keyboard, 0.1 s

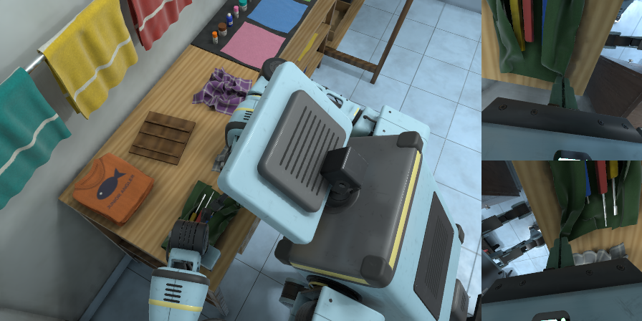R -14 950 383, 0 100 0, -86 0 51, 2. L -122 965 226, 0 100 1, 87 0 -50, 2. Base. Camera 1811, -1 88 48, 100 2 0

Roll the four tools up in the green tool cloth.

R> d3 f5 s1 z3 L> f3 z2
